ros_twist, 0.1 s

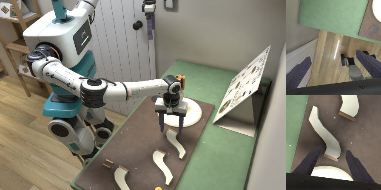R 568 -244 860, 0 0 -100, -98 18 0, 72. L 432 297 1098, 0 0 -100, 0 -100 0, 128. Base. Camera 598 -972 1652, -15 77 -62, 99 14 -8

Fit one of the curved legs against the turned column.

right_twist: {linear: {x: 0.000, y: -0.001, z: -0.091}, angular: {x: 0.00, y: 0.00, z: 0.00}}
right_gripper: {position: 0.072}
left_twist: {linear: {x: 0.000, y: 0.000, z: 0.000}, angular: {x: 0.00, y: 0.00, z: 0.00}}
left_gripper: {position: 0.128}
cmd_vel: {linear: {x: 0.000, y: 0.000}, angular: {z: 0.00}}
